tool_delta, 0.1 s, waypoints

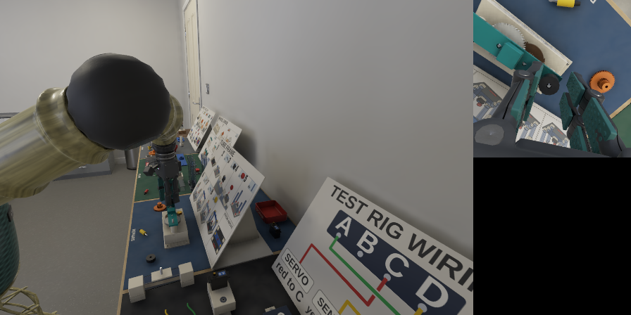R -239 421 746, 0 100 -1, -64 0 77, 34. Camera 520, 0 34 94, 100 -1 0

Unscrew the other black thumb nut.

R500500501501500551500
